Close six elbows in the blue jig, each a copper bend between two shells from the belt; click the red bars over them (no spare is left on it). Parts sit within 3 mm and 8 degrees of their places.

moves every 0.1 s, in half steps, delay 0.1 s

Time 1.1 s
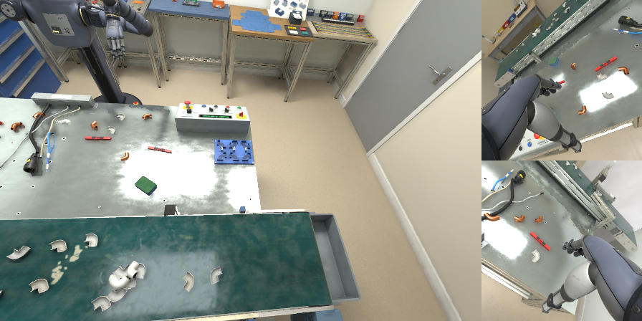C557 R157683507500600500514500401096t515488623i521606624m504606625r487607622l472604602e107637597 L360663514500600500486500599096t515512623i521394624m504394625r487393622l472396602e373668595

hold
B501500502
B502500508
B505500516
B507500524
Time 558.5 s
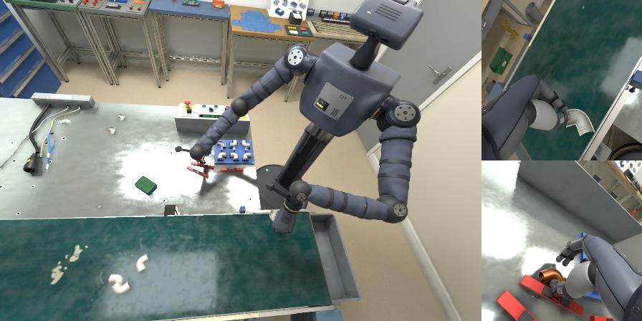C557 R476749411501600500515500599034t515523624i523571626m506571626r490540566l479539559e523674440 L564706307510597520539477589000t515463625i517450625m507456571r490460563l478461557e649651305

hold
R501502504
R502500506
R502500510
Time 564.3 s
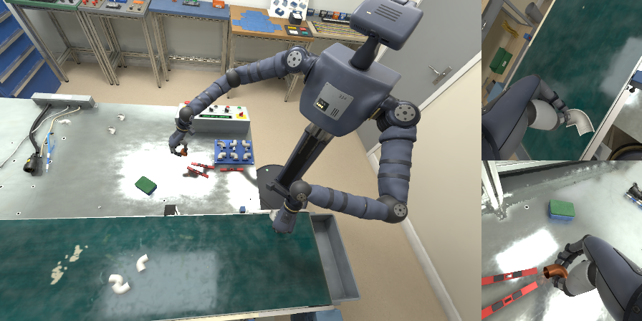C557 R453728403530595489417520448017t515531624i523563625m506562625r490542559l479540554e513659477 L564706307510597520539477589000t515463625i517450625m507456571r490460563l478461557e649651305

R521468483452442493500
R528478495455438507500
R529482503459438521500
R533488513467440531500
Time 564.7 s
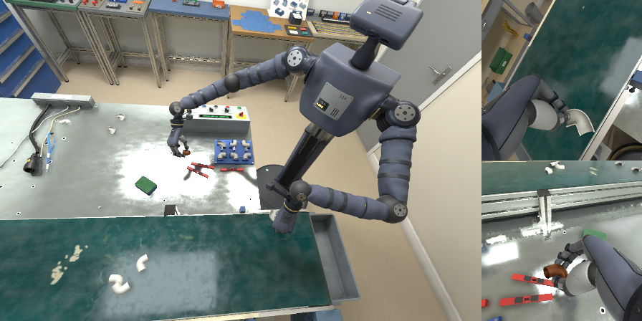C557 R458721398545586476450502414017t515531624i523563625m506562625r490542559l479540554e513662470 L564706307510597520539477589000t515463625i517450625m507456571r490460563l478461557e649651305

R536494520472440537500
R538498526475440540500t501505499i500499500m500498500
R540500529480440541500
R542504530485438543500
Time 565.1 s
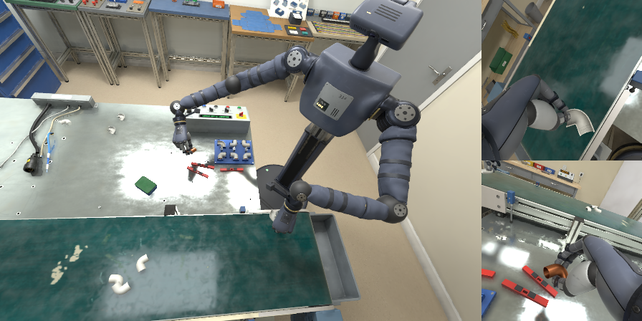C557 R465719402533591474497473404017t515531624i523563625m506562625r490542559l479540554e515664471 L564706307510597520539477589000t515463625i517450625m507456571r490460563l478461557e649651305

R543508532489438543500
R545510536492436540500
R545512538494436539500
R545514536498434538500
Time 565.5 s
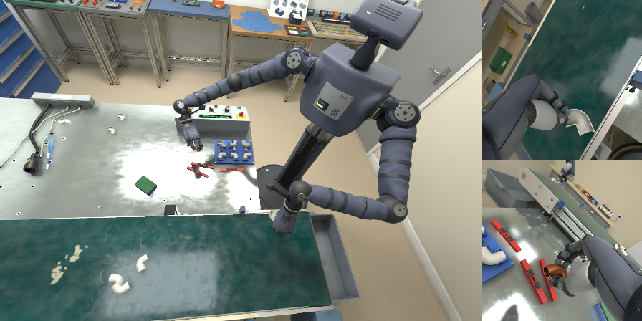C557 R474721409514596476550472418017t515531624i524563625m507563626r490542559l479540554e517665478 L564706307510597520539477589000t515463625i517450625m507456571r490460563l478461557e649651305

R545518538501432534500
R545520538501430530500e499484524
R544520540502430527500
R543522543505430524500
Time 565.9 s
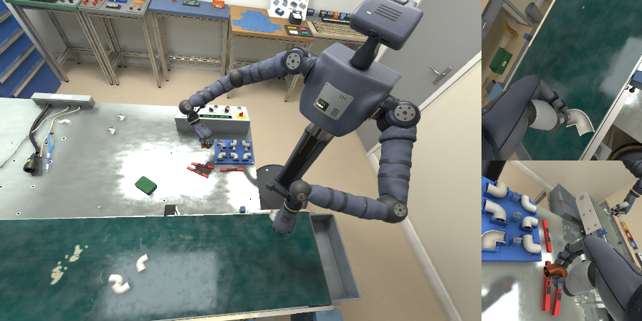C557 R483725417499598478589491456017t515531624i524563625m507563626r490542559l479540554e518662484 L564706307510597520539477589000t515463625i517450625m507456571r490460563l478461557e649651305

R543524543508428520500
R541524544511428517500
R541524544513428512500
R541526544518428508500
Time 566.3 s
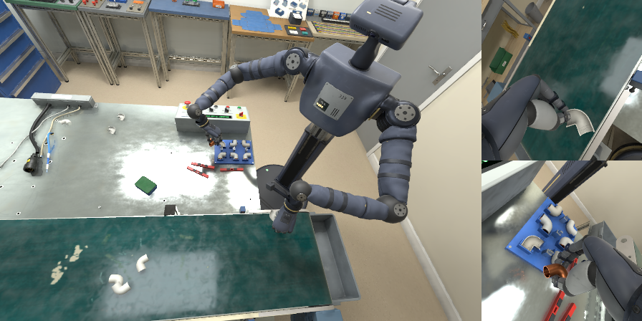C557 R492730427494598481599508509017t515531624i524563625m507563626r490542559l479540554e518660488 L564706307510597520539477589000t515463625i517450625m507456571r490460563l478461557e649651305

R541526542519428503500
R537522539519436499500
R532518532521446498500e493498488
R522514521516462498500e488492486
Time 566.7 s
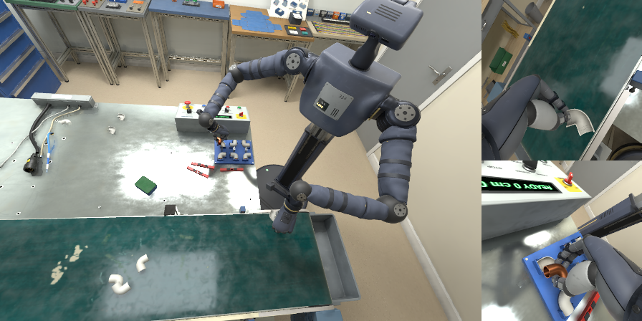C557 R501736437498600492580507560017t515531624i524563625m507563626r490542559l479540554e518660488 L564706307510597520539477589000t515463625i517450625m507456571r490460563l478461557e649651305

R512508514510478498500e492494490
R507504508504490499500
R503502501502498499500
R500500500
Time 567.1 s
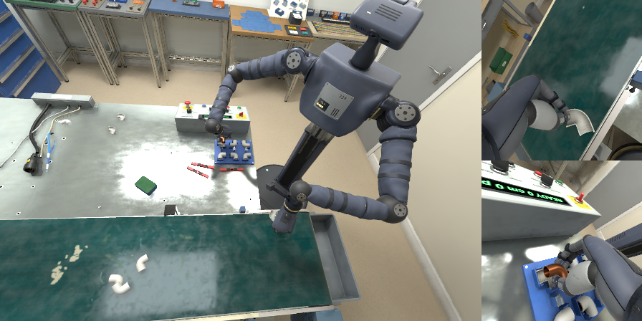C557 R505738441500600500566500575017t515531624i524563625m507563626r490542559l479540554e516659486 L564706307510597520539477589000t515463625i517450625m507456571r490460563l478461557e649651305

Rm500496499
R500502500 L499500498t501494498m500500499l500499499
R501514497500498500500 L493498499505496502500t501493498m500500498r499499499
R503526497498496501500t500504499m499497499 L485496500516490507500t501494498r499499498l501500498
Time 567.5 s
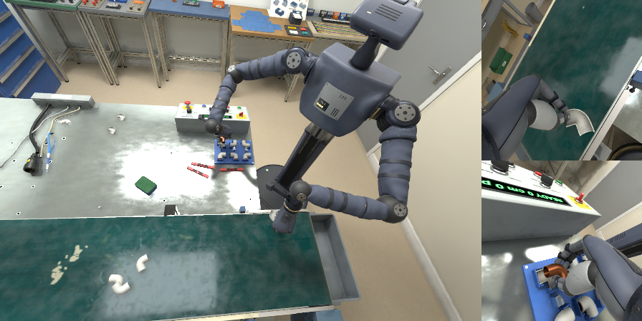C557 R505738441500600500566500575017t516531624i524563625m507562626r490542559l479540554e516659485 L564706307510597520539477589000t515462625i517450625m507456571r490460563l478461557e649651305

R501528497 L471492499530482511500
R499524498r500500501 L459490499543476515500m500500499r500500499
R499518498m500498499 L448486499552470518500
R500512500t500503499 L445484498560466521500
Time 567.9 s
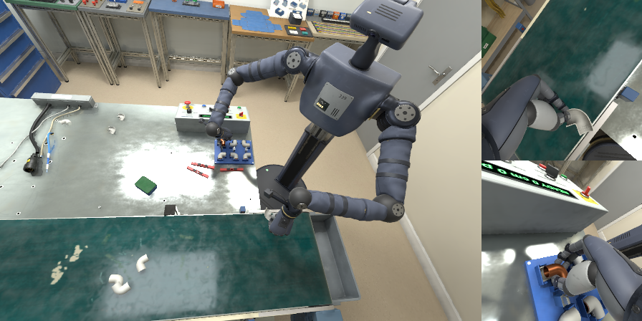C557 R505744440500600500565500576017t516531624i524563625m506562626r490542559l479540554e517662483 L558705307499591541530461587000t515462625i517449625m507456569r490459561l479460555e647652306

R500508500l500500501 L446482500563464522500
R502506499t500503499i500499500 L449482503563462522500
Rt500501500m500499500l501500500 L452482504562462520500
Rt500499500i500501500m500501500l500500499 L452482504563462518500
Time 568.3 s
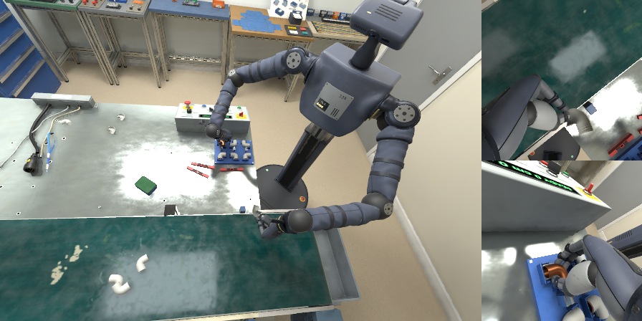C557 R505746440500600500565500576017t515531624i524563625m506562625r490542560l478540555e517662483 L545700309470560574517427566000t515462625i517449625m507456569r490459561l479460555e642657310

Rt500498500i500503500m500503501 L452482504563460518500
R500498500t500497500i500504500m500505501 L453482506563460518500
R499478498501504502500 L456482509563462518500
R501454491501512504500t500497500i500503500m500504500 L457482511562462516500e490532530
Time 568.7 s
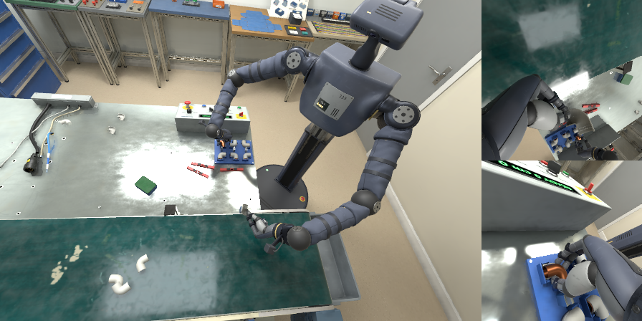C557 R505746440500600500565501576022t516528624i524566625m506564625r490542560l478540554e517662483 L533694310441515579514405529000t515462625i517449625m507456569r490459561l479460555e638663316

R500448463502536510500t500492500i500508500m500509500r500500502l501499502 L461484509556464512500
R500456435505558517500i500507500l501499504 L467486509548470511500
R500464420506568519500m500505500r500500502 L476490505535478507500
R499466416506570519500r500500502l500500503 L484494504521488504500
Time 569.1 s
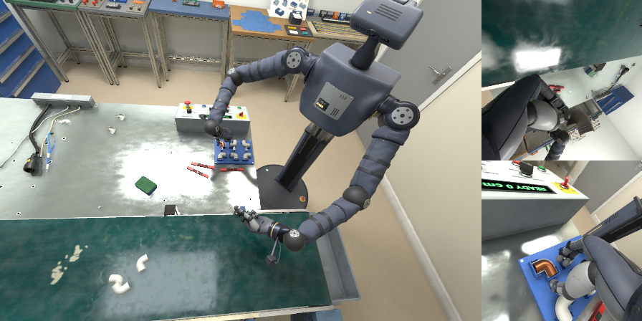C557 R505736433492600503582505557037t516521624i524573626m506573626r490541562l479539556e516661482 L523689311422478559521403492000t515462625i517449625m507456569r490459561l479460555e635670323

R497466417508570514500r500500502 L494496502510494503500
R497464417508572510500r500500502l500500502
R496462420509572507500 L500500500
R496460420509572505500r500499501
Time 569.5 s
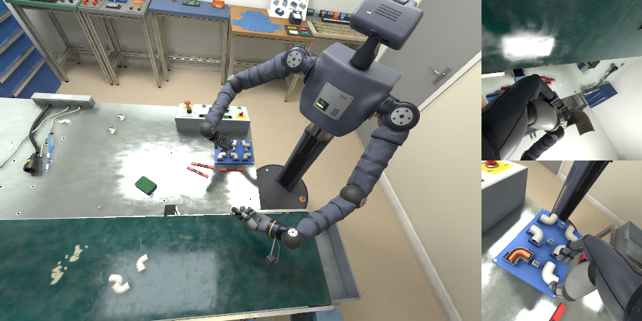C557 R504728415486598515599513507040t516520624i524574626m506574626r490541564l479539559e516665472 L521687312419470551524404483000t515462625i517449625m507456569r490459561l479460555e635672325

R494460421510572503500r500499501 L500500500
R494460421510570498500
R494460421510570494500
R492460421511570489500
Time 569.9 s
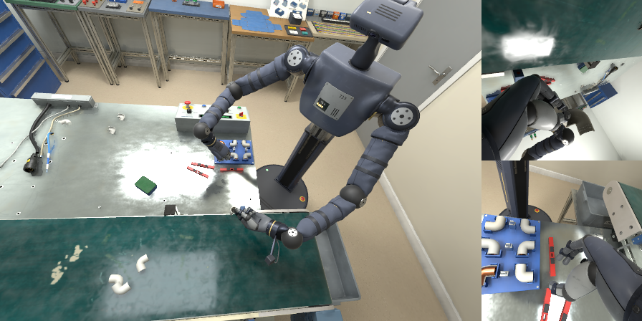C557 R503719397497596528588516455040t516519624i524574626m506574626r490541566l479539560e516667461 L521688312420471552524404483000t515462625i517449625m507456569r490459561l479460555e635672325

R490460422512570487500
R491460424513570484500
R490460426513568480500
R490460426512566476500
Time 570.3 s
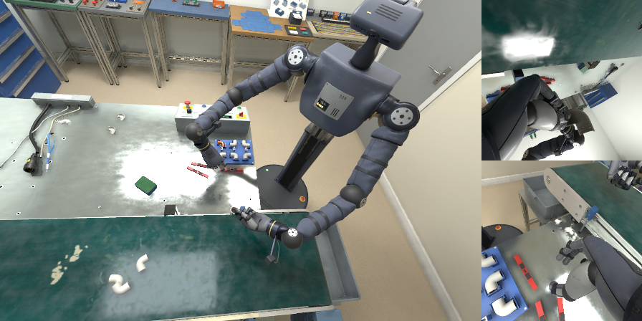C557 R502710380524592532554515417040t516519624i524574626m506574626r490540566l479539560e515667449 L521688312420471552524404483000t515462625i517449625m507456569r490459561l479460555e635672325

R491462424511566474500
R492464426512564471500
R491464428513562467500
R491462428514562464500
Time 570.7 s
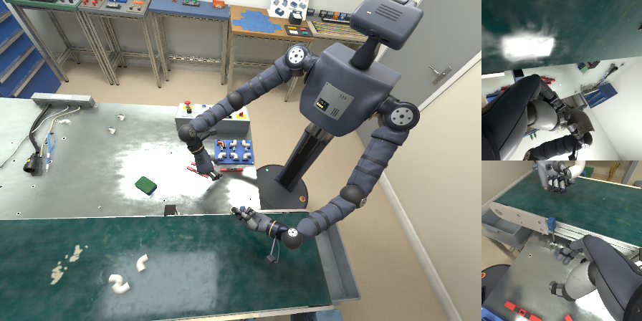C557 R501701363556580520511517402040t516519624i524574626m506574626r490540566l479539560e516665439 L521688312420471552524404483000t515462625i517449625m507456569r490459561l479460555e635672325

R491464430512560461500
R493466429511558459500
R496466431513556456500
R494466431512554454500
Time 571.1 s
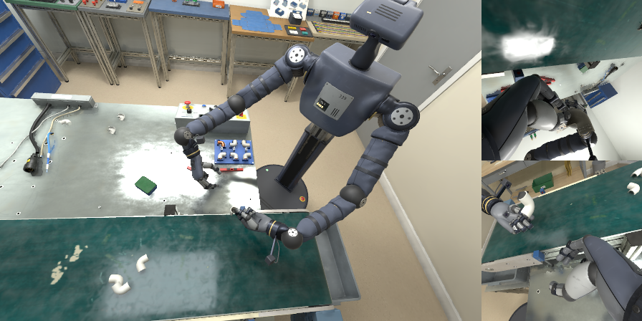C557 R500692346581558495474530408040t516519624i524574626m506574626r490540566l479539560e518664431 L521688312420471552524404483000t515462625i517449625m507456569r490459561l479460555e635672325

R494466431510552451500
R496468432510548449500
R499472438509542453500
R501476448509536458500
